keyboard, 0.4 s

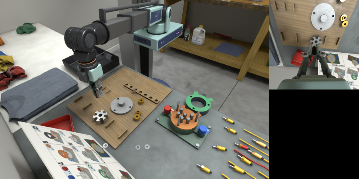R -179 431 462, 1 100 0, 84 0 -55, 13. Camera 581, -4 68 74, 100 6 0

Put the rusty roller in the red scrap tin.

> a98 f29 s34 q1 x5
